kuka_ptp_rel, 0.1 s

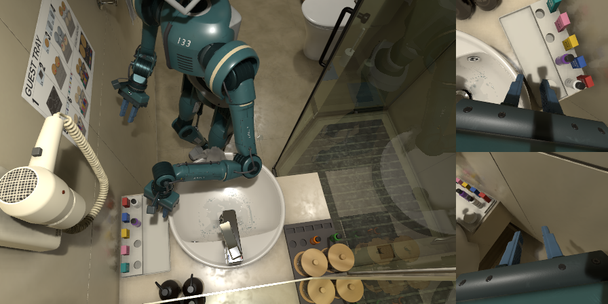R joints 13 13 -51 137 -10 -102 38, 368 -41 982, 66 14 -74, 20 -98 0, 35. L joints 19 39 -14 110 30 -98 43, 480 340 935, 36 13 -92, 36 -93 1, 32. Torso joints 465. Base. Camera 458 641 1912, -29 -30 -91, -76 64 3

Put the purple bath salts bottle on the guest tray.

L: PTP_REL {A1 4.17, A2 -2.73, A3 -2.77, A4 -5.30, A5 -1.25, A6 1.59, A7 -1.94}
